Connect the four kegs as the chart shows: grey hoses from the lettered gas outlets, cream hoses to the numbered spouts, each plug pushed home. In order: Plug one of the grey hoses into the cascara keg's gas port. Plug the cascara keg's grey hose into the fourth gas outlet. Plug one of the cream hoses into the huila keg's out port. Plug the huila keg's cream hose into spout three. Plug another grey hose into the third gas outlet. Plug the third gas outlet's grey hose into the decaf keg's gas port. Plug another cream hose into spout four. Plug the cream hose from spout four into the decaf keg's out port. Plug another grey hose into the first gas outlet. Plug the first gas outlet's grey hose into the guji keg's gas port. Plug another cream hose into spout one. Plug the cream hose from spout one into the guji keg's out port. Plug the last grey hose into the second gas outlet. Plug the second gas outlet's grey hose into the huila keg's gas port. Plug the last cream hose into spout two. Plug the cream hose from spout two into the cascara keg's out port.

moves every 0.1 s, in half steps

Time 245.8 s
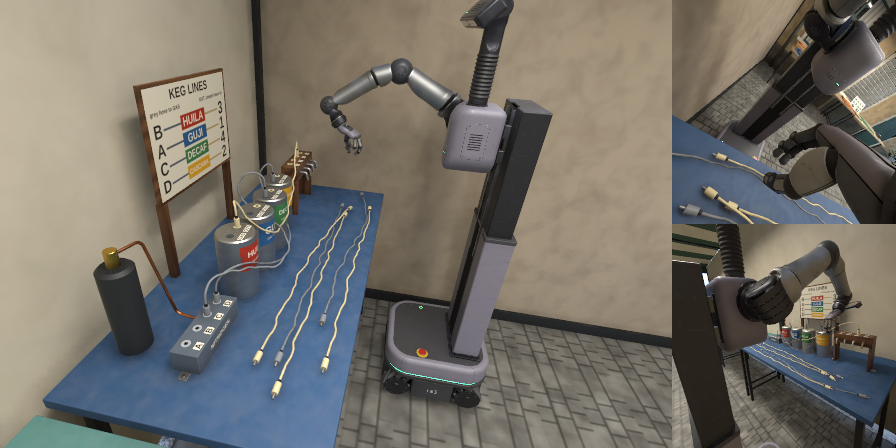C529 R524618610507600507588497452020t512523605i520555606m505555605r492534556e563540613

R505564496519474505500
R506592495528462506500
R505618494531458506500
R505634494528460506500
R505642494515476504500e465586483
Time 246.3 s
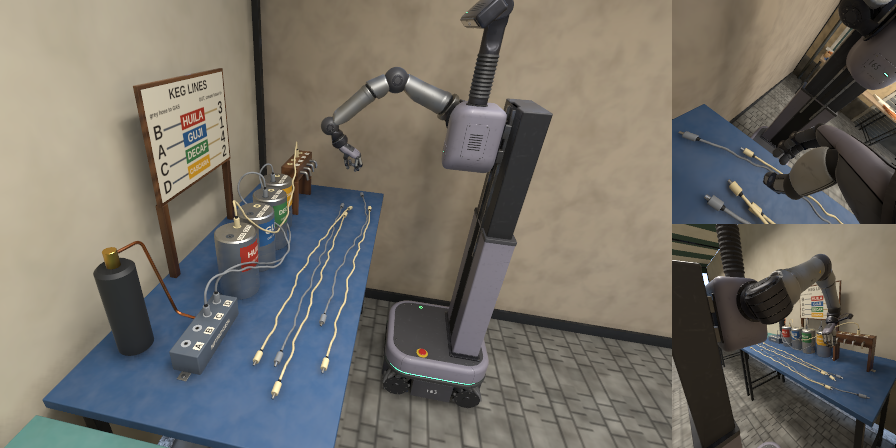C529 R524637610501597524596506474020t512523605i520555606m505555605r492534556e558547605

R505644494497494500500
R504638495481514495500
R504630495470526492500
R502604497470528492500
R502578497475524496500
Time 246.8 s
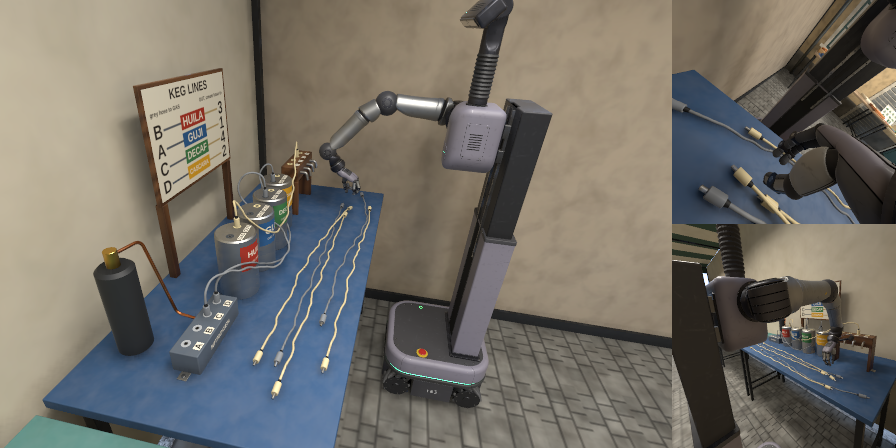C529 R525662609506599512594499465020t512523605i520555606m505555605r492534556e554569610

R504544498
R502522497493508500500
hold
R501502498
hold
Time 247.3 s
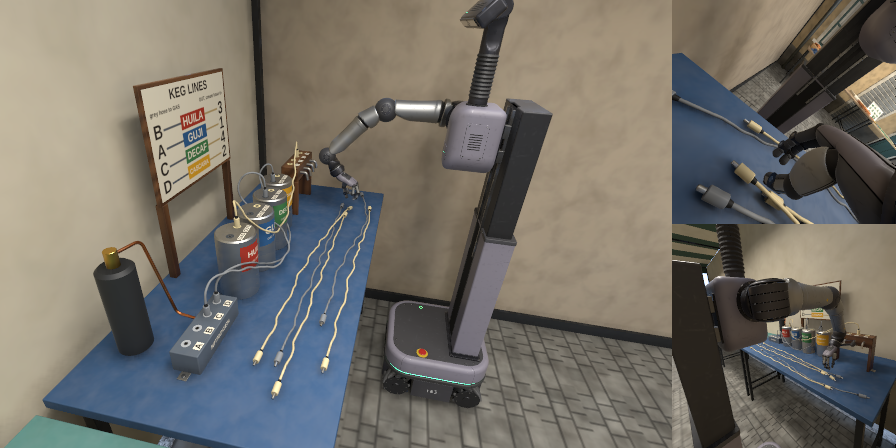C529 R525667608507600507592496460020t512523605i520555606m505555605r492534556e554575613

hold
R502510501496500502500
R502526501493500502500
R503548502488502506500
R502562504485502506500
R502562504488502506500
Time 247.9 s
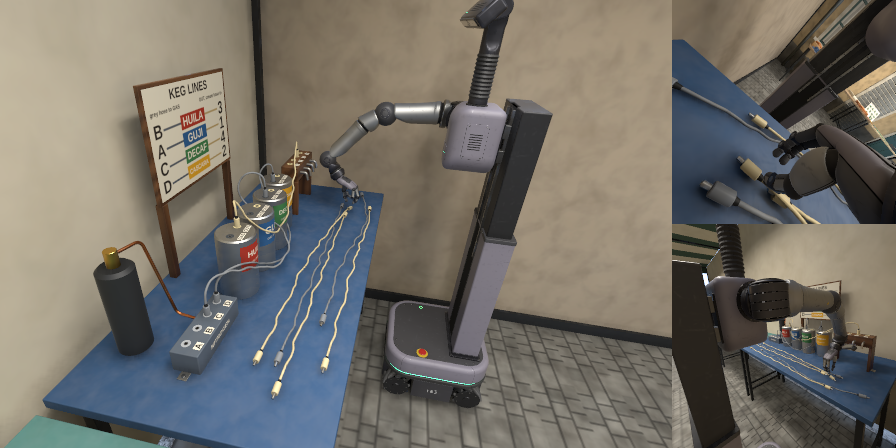C529 R525673609505600502592496460020t512523605i520555606m505555605r492534556e554581614

R503554502491500505500
R503542500495500504500
R501532498
R501524498
R501518498
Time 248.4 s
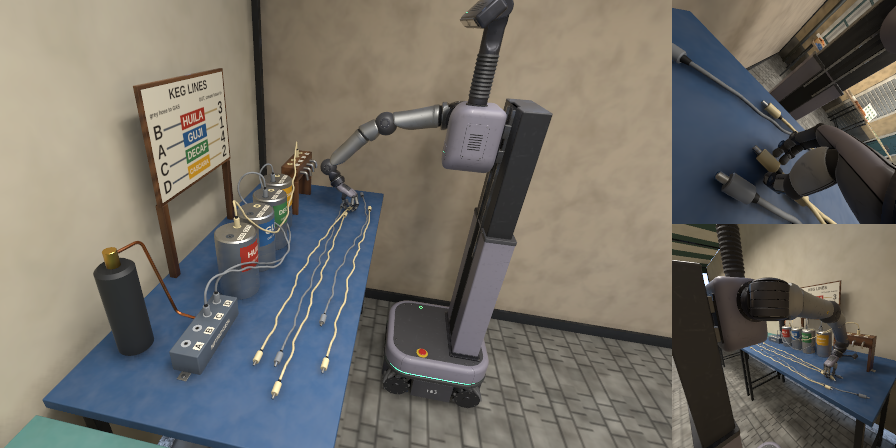C529 R525681609503600497592496460020t512523605i520555606m505555605r492534556e556590614

hold
hold
hold
hold
hold
R503498500
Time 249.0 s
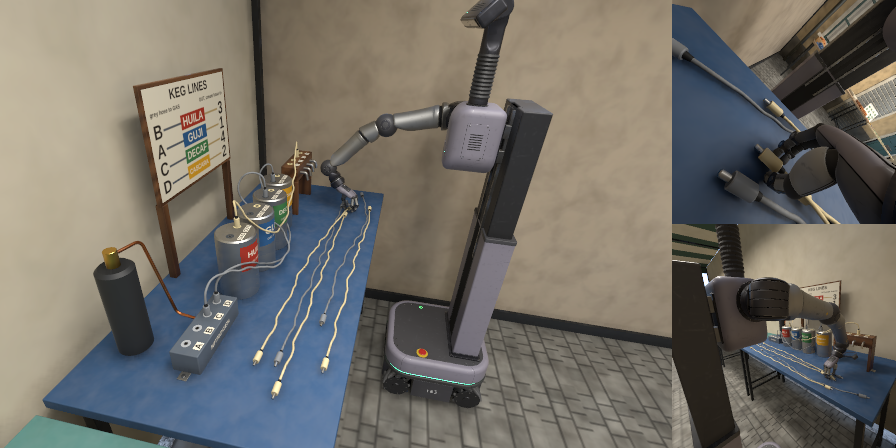C529 R525682609502600498592497460019t513524604i520555606m505555605r492534556e556591614

R504492498
R503490500
hold
hold
hold
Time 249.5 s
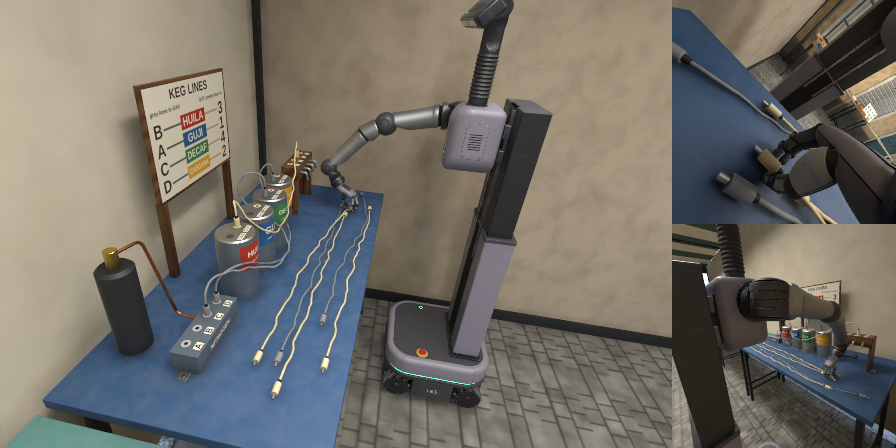C529 R525681609503600497592497460020t512523605i520555606m505555605r492534556e556589614

Rt500504500i500495500m500495500
Rt500505500i500494500
Rt500505500i500494500m500494500
Rt500500499i500499500m500494500
Rm500494500
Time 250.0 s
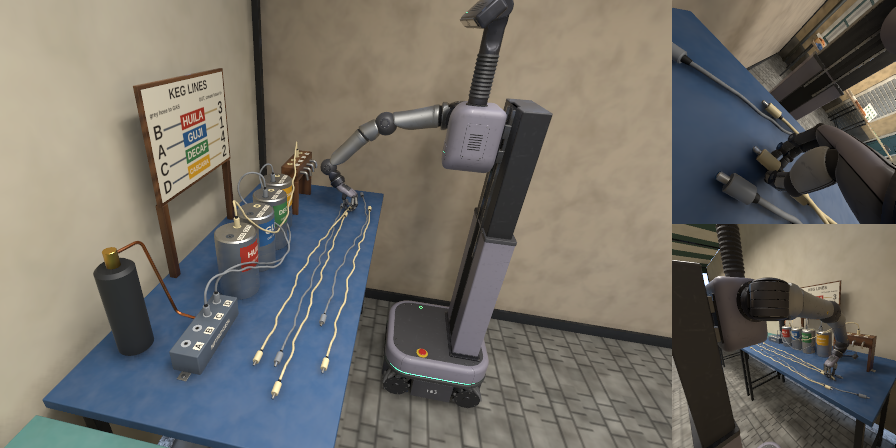C529 R525681609503600497592497460012t512525605i521551606m505548606r492534556e556589615

Rt501502499i499498499m500498499
Rt501509498i499494498m500499498r500500499
Rt501515496i499492497m499497497r500500497
Rt501516495i499492497m499495497
Rt502515496i498492498
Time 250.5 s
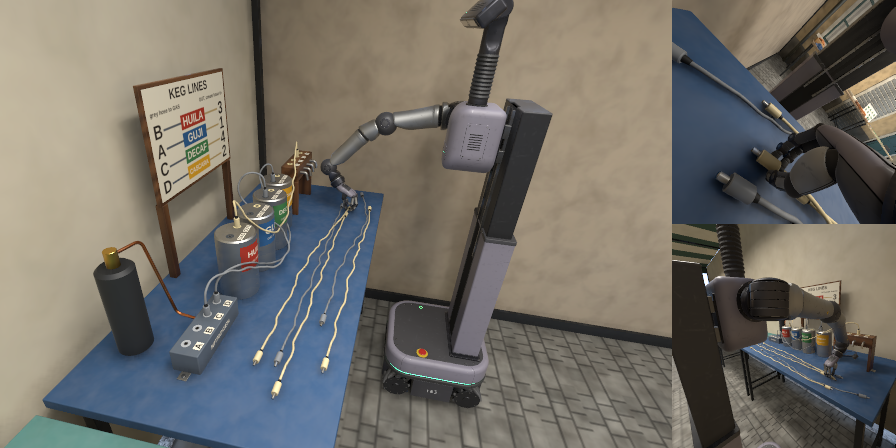C529 R525681609503600497592497460009t512527604i521550605m505548605r492534553e556589614

Rt502512497i498493498m500495498r500500498
Rr500500498
Rr500500498
Rr500500498
hold
R501498498r500500498
R501494498
R501486498
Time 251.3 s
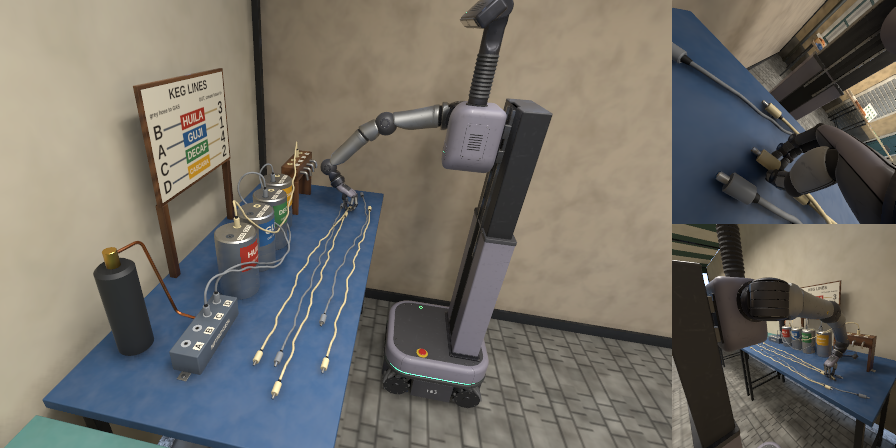C529 R525681609503600498592497460010t512527604i520550606m505548605r492534549e556589614

R501472496502504501500r500501499
R503458490505508504500
R505440481511518509500
R508424470517528513500
R510408460524538518500r500501499
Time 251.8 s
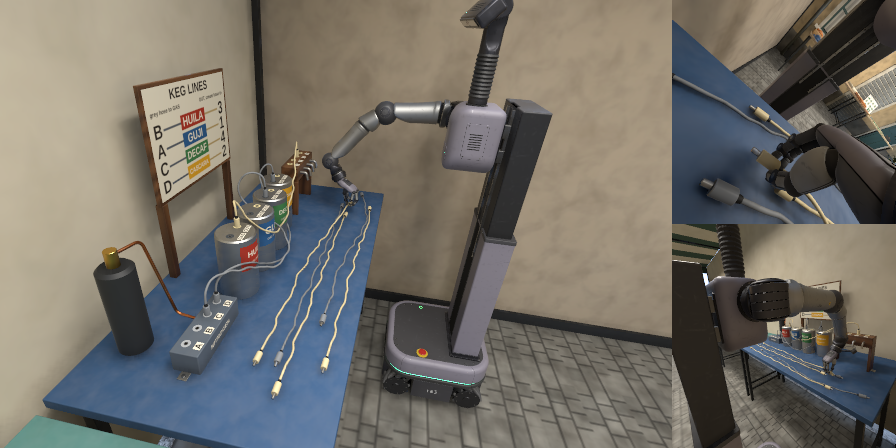C529 R525673607499600502588502453009t512527604i520550606m505548605r492535548e555576616

R513398450527546521500e513348477
R514394445530552523500e522350461
R514392443533554523500
R513392444533556523500t502514495i499491497m500494497
R513394444532554524500t502516495m500493497
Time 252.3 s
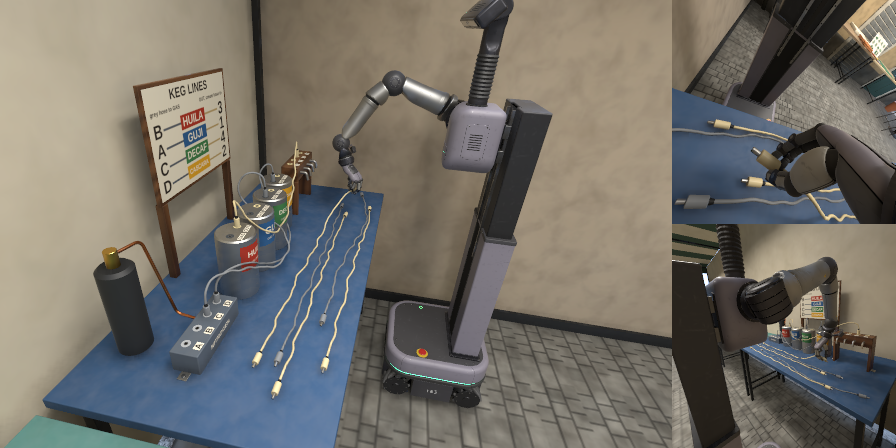C529 R526653598489596524567525430009t512527604i520550606m505548605r492536547e559548609

R510398455529554528500i498490497
R506406466527550531500m499493497
R493418492521546539500t503516495
R482432517515538547500t503514496i498491497r499501500
R470444542510532553500t502512496i499492497m499494497
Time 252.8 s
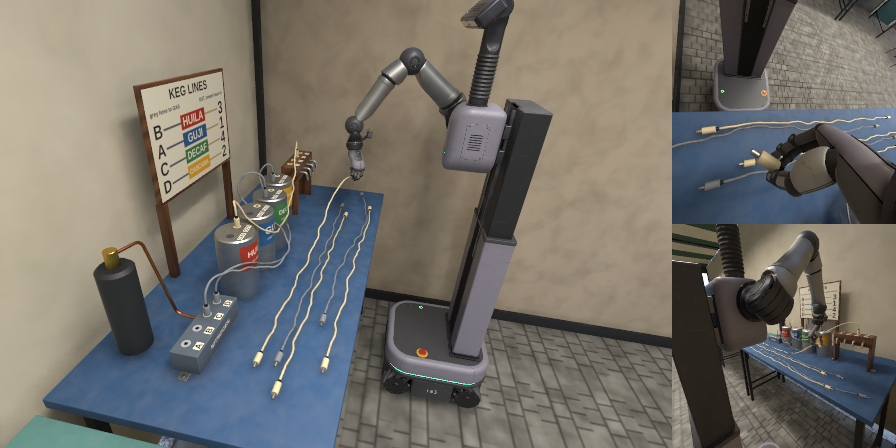C529 R526636593480587545533549420009t511528604i520550606m506548605r492536547e570529597

R463452558508528559500
R459456567506526560500
R458456568507524563500
R458458568507524563500
R458458568508524565500
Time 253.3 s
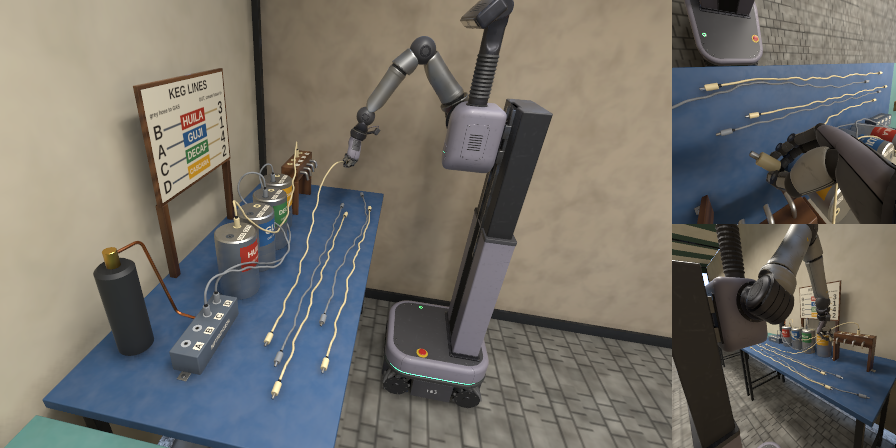C529 R517627606458572555497560420009t510527604i521548605m505548605r491537547e578521601

R456460567506524565500t504514496i498493498
R455460569506524565500t503513497e506496538
R455460569506524565500t504514496m500493497e499504544
R455460569508524565500t504516495i498492497m500492497e491510544
R455462569508526565500t504518494i498491496m500491496
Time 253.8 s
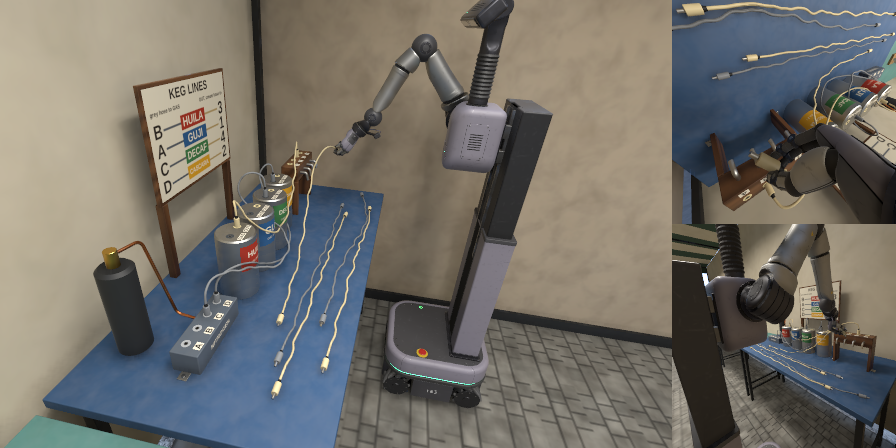C529 R508618620442547566459554426009t510527605i521549606m506548605r491537547e580520608

R455462569508526565500
R453462567508524565500
R452460569508524565500i497491497
R450460568506524565500
R450460565505520562500e463550535
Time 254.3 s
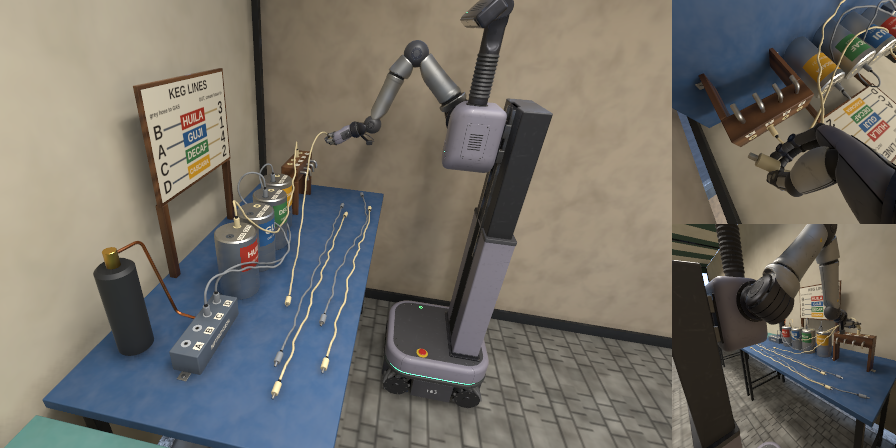C529 R499610634441517579429534439009t510527604i520548606m506548605r491537547e575526614

R446464557500512553500e471546541
R442466546494498541500e483538548
R434470530486480522500e502526557
R428472515478464506500
R422474506472452494500
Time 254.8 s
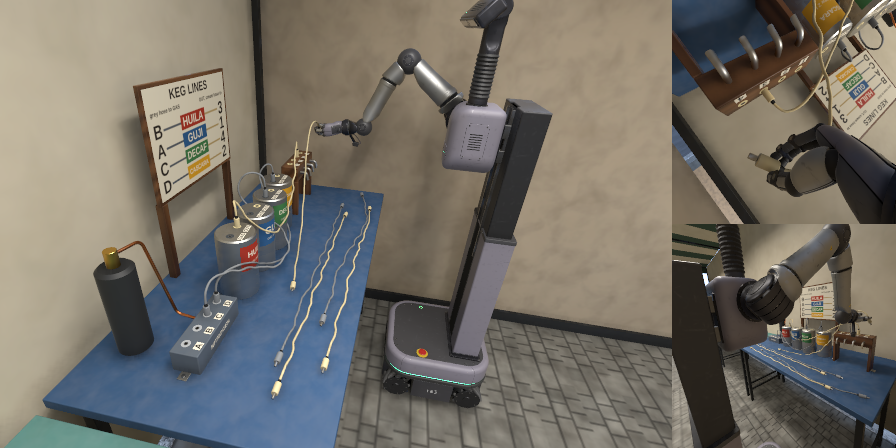C529 R487604643436506576425512436009t510527604i520548606m506548605r491537547e572532624

R420476502471444488500
R422478500471444485500
R428480502474446485500
R442482506480456487500
R460486510486470489500
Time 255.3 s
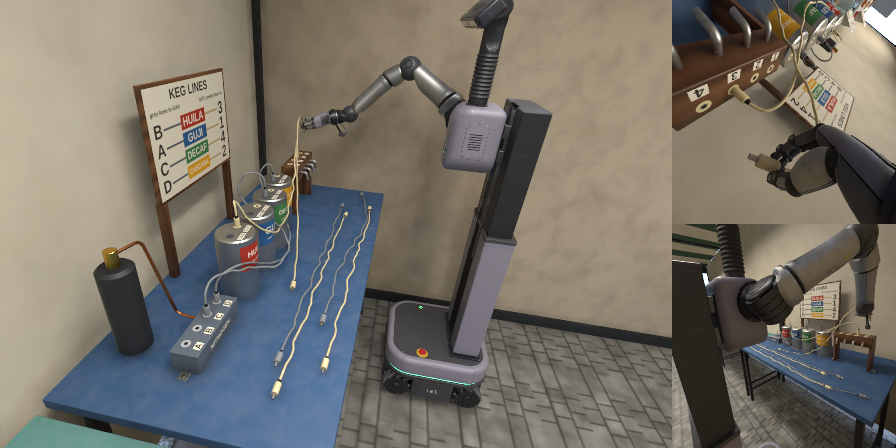C529 R471601642415524546453502412008t509527604i520548606m506548605r491537547e577541641

R477490507492482494500
hold
hold
hold
R501498498
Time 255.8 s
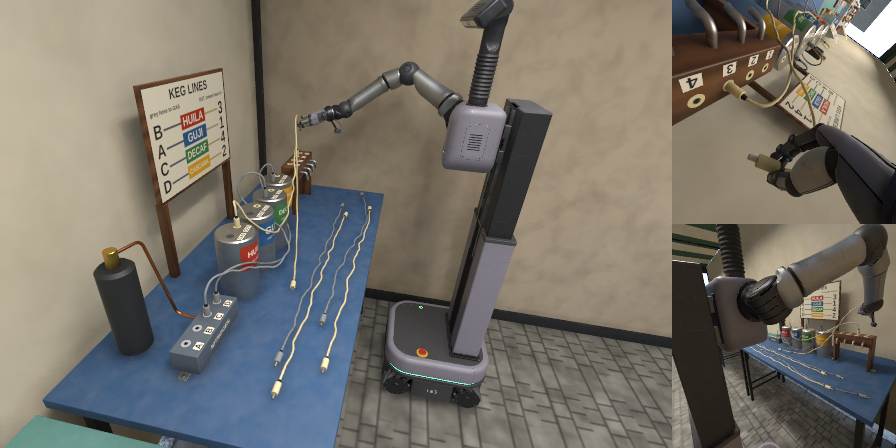C529 R468600643412528538460500408008t509527604i520548606m506548605r491537547e578545644

hold
hold
hold
hold
R504522495491502505500
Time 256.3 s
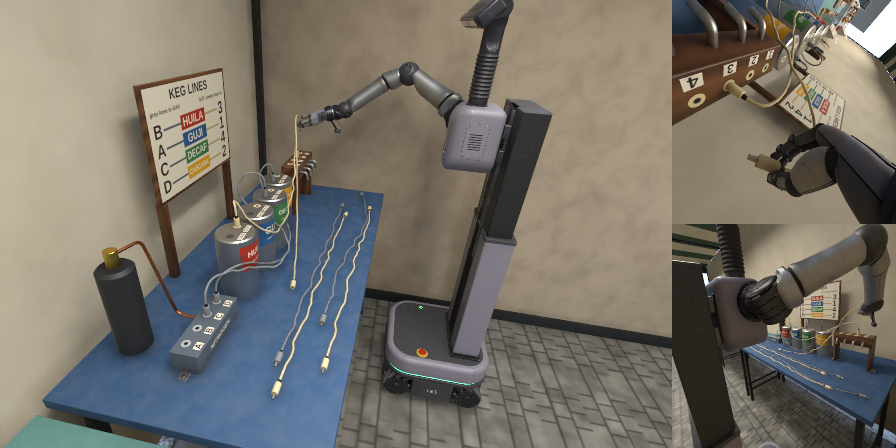C529 R468600643412528538460500408008t509527604i520548606m506548605r491537547e578545644

R506546495481502511500
R508576496469504517500
R510592497464504520500e482588524
R510594497461504521500e484594521
R510586497465504519500
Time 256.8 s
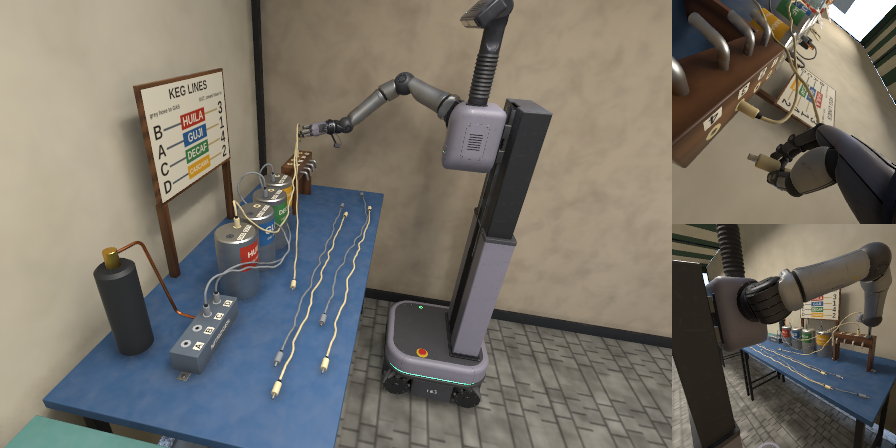C529 R469613643410525535459480411008t509527604i520548606m506548605r491537547e575557647

R510564497
R507542498487502507500
R504524498
R502516497
R502514497
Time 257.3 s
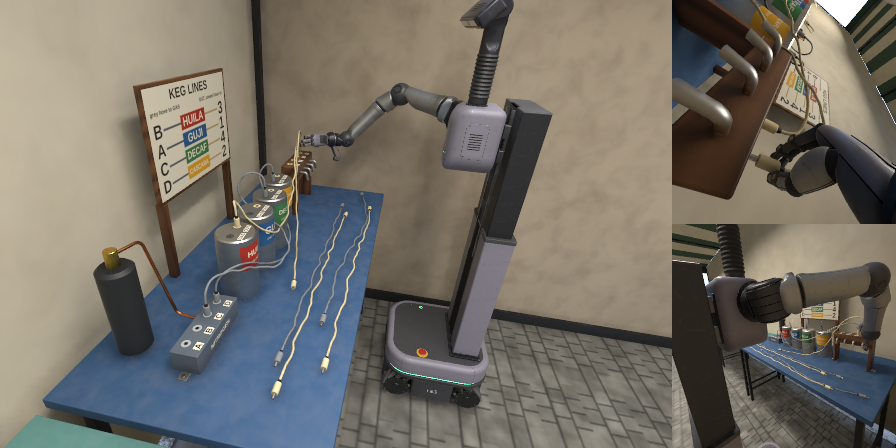C529 R470622643409523534460468414008t509527604i520548606m506548605r491537547e573566648

R501512498
R501510498
R501508498
hold
hold
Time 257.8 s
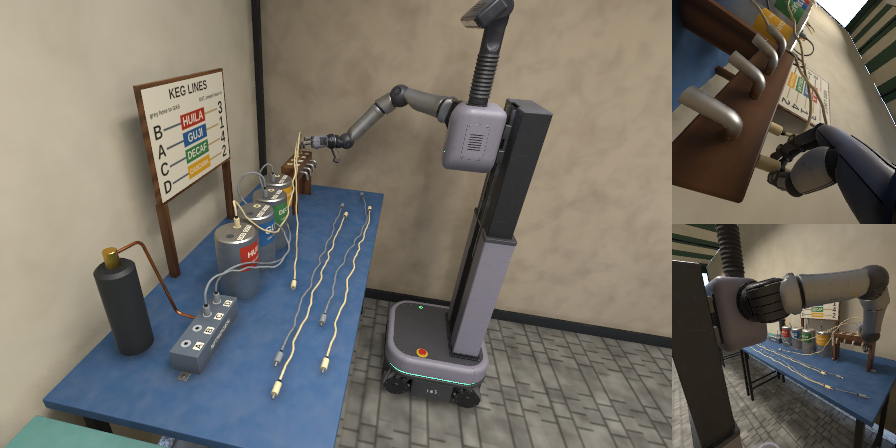C529 R470624643409523534460468414008t509527604i520548606m506548605r491537547e572567647

hold
R502516501504500498500t505519494
R500526503507498498500t506520493i498490496m498490496
R502532504508498496500
R502536507509498495500i498489496
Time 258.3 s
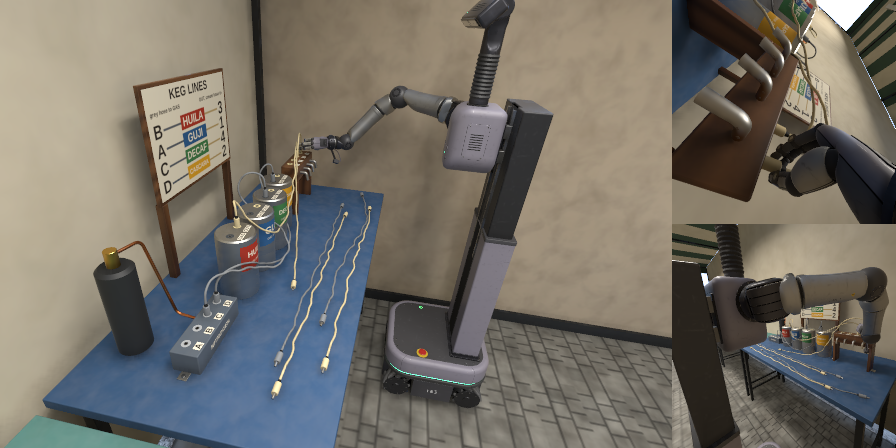C529 R470625643408522534461470413008t508529604i520549606m505549606r491537547e572569647

R502536504
R501536506508500493500
R502538507
R503538510
hold
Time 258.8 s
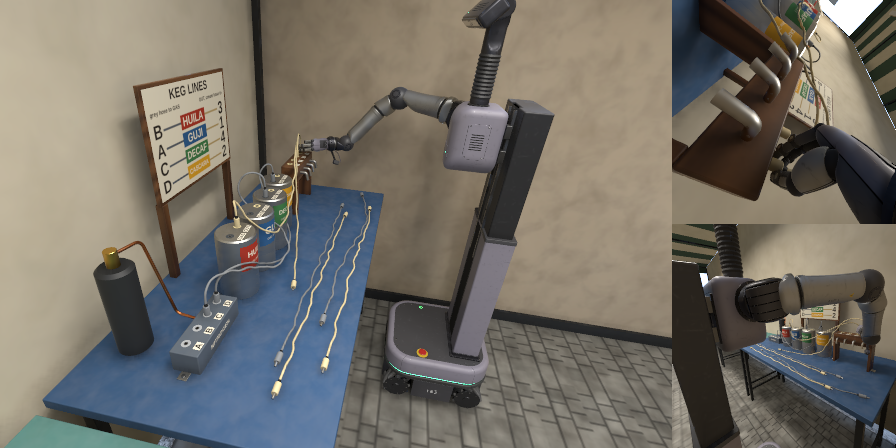C529 R470627643408521534461473412007t507530604i520550606m504550607r491537547e571570646

hold
hold
R505530506
R505522504499500494500
R502506497494502495500
R502494494491502495500
